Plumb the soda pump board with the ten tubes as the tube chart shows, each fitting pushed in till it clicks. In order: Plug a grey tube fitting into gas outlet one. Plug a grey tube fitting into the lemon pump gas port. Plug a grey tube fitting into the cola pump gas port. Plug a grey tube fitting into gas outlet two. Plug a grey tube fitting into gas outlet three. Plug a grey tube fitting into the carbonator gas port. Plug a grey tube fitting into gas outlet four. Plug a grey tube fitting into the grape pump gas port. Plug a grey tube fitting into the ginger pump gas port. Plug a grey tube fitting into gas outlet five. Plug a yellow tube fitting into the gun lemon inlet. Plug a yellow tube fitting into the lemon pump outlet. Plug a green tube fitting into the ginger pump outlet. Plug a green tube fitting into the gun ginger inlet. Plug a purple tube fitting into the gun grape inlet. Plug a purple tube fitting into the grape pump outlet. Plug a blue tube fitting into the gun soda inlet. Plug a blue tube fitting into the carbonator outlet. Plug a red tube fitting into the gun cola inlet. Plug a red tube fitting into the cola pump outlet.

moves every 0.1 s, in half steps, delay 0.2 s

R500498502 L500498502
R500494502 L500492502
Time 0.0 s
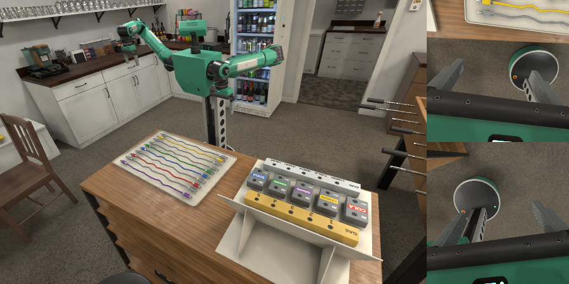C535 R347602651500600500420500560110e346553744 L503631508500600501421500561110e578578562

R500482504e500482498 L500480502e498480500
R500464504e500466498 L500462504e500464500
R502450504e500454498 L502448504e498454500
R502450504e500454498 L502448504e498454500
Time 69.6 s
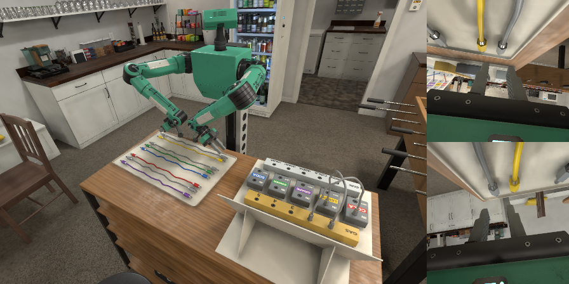C535 R407681549435562544444500417030e378592562 L502681485565562456556500583030e524591463

hold
hold
R500508502500500500497 L504508500500500498497
R500520504500498500495 L506518500500500498495
R500530504 L506528500
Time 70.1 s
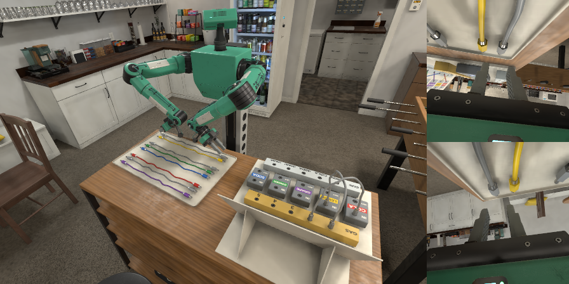C535 R407681549435562544444500417030e378592562 L502681485565562456556500583027e524591463

R500534504 L504532502500502500500
R502530504 L502528502
R502524504 L502522502
R500516500 L500514502
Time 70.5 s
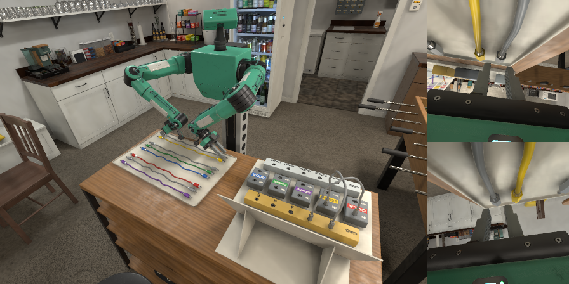C535 R407688549434562544445500417025e378597561 L503687485565561456556500583025e523596463

R500510500 L500508502
R502504502
L502500502
hold
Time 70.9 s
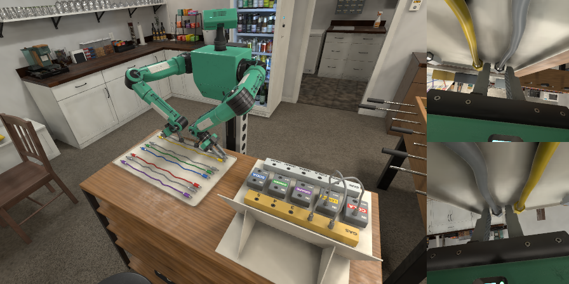C535 R407691549434561544445500417025e379599560 L503690485565561456556500583025e523598463

R500502502498500500475 L500500502500500500475
hold
L500498502
hold
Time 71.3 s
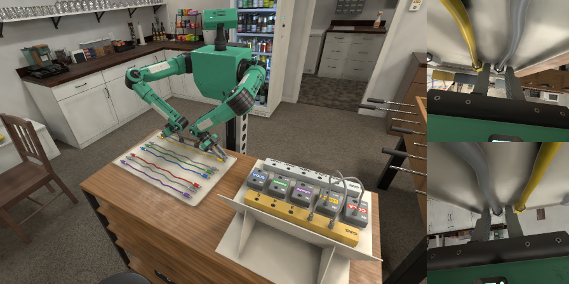C535 R407691549434561543445500417014e379599560 L503691485565561456556500583015e523598463

hold
hold
hold
hold
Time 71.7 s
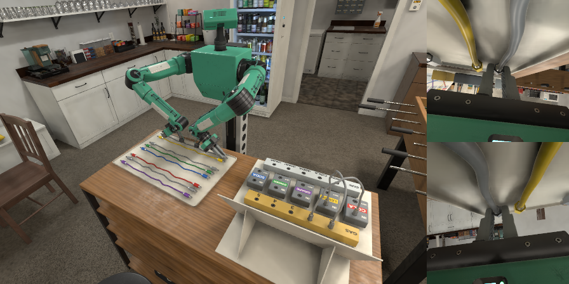C535 R407691549434561543445500417014e379599560 L503690485565561456556500583014e523598463

hold
hold
R500498502 L500494500500498502500
R502480502496506494500 L494476498504494506500
